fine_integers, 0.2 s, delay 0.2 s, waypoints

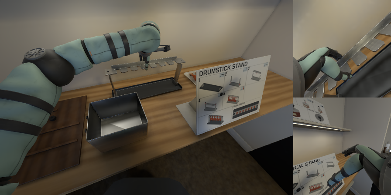R 310 -484 1242, 71 31 -63, 60 -73 33, 81, tips 13 -10 103, 18 89 104, 3 90 105. L 647 7 1082, 13 -1 -99, -94 -32 -12, 46, tips 12 -11 104, 18 -69 105, 4 -70 105. Base. Head 0 38. Camera 158 -3 1344, 68 0 -73, 0 -100 0
30988,-48396,124152,25782,11541,13457,8060,1260,-1037,10329,1784,8900,10427,338,8963,10528,64655,703,108188,-24907,17929,-1763,4606,1235,-1088,10447,1765,-6933,10524,394,-6973,10491,0,0,0,-11,6627

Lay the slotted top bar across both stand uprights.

30983,-48395,124209,25764,11543,13461,8060,1258,-1031,10331,1784,8896,10429,337,8960,10529,65134,867,108084,-24904,17934,-1781,3138,1602,-4504,9435,1692,-4542,10026,343,-5830,10286,73,-59,-9,-17,6631
